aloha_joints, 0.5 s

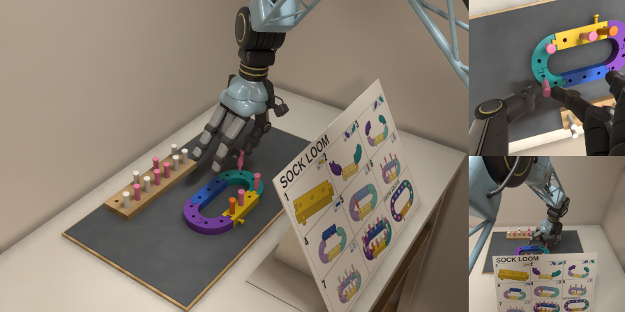R joints 25 54 -4 82 15 47 -113, 762 -331 99, 4 12 -99, 26 96 13, 9, tips 0 -17 175, 30 95 176, 0 15 177, -30 103 174. Torso joints 554. Base. Camera 205 522 823, 45 -67 -59, -82 -57 2
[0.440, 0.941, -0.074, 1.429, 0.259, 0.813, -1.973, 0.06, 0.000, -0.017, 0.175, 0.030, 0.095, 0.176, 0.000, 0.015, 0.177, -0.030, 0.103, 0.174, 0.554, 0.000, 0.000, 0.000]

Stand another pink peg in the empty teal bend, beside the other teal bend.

[0.422, 0.935, -0.089, 1.455, 0.245, 0.777, -1.962, 0.00, 0.000, -0.008, 0.171, 0.030, 0.095, 0.176, 0.000, 0.001, 0.171, -0.030, 0.108, 0.170, 0.553, 0.000, 0.000, 0.000]
